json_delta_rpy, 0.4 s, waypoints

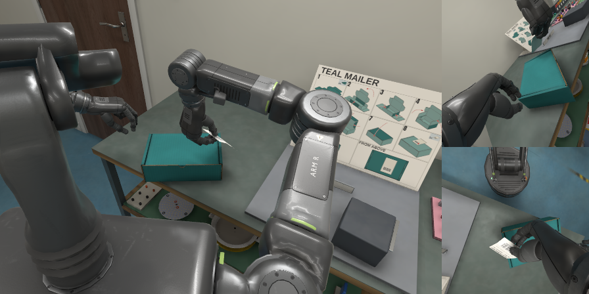R 514 -95 978, 53 -47 -71, -53 47 -71, 0, tips 15 43 124, 23 54 124, 6 53 125, -10 43 56, -22 42 51. L 572 183 935, 16 -30 -94, -43 83 -34, 10, tips 15 -35 125, 23 -59 125, 6 -59 125, -10 -40 66, -21 -39 59. Base. Camera -83 -154 1441, 76 5 -65, 8 -100 3

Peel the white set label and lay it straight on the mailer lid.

{"right": {"position": {"x": 35.5, "y": 72.2, "z": -2.0}, "rotation": {"roll": 0.1, "pitch": -0.2, "yaw": 43.5}, "thumb": {"thumb_x": -1.0, "thumb_y": 13.0, "thumb_z": -5.0}, "index": {"index_x": -1.0, "index_y": -4.8, "index_z": -1.9}, "middle": {"middle_x": -0.4, "middle_y": -5.8, "middle_z": -2.8}, "ring": {"ring_x": -0.1, "ring_y": 0.3, "ring_z": -0.3}, "little": {"little_x": 0.7, "little_y": -0.8, "little_z": -0.1}}, "left": {"position": {"x": 0.2, "y": -0.2, "z": -0.1}, "thumb": {"thumb_x": 0.1, "thumb_y": 0.1, "thumb_z": 0.0}, "index": {"index_x": 0.5, "index_y": 0.7, "index_z": 0.2}, "middle": {"middle_x": 0.0, "middle_y": -0.1, "middle_z": 0.1}, "ring": {"ring_x": -0.9, "ring_y": 0.4, "ring_z": 0.1}, "little": {"little_x": 0.3, "little_y": 0.0, "little_z": 0.0}}, "base": {"forward": 0.2, "left": 0.0, "turn_left": 0.0}}
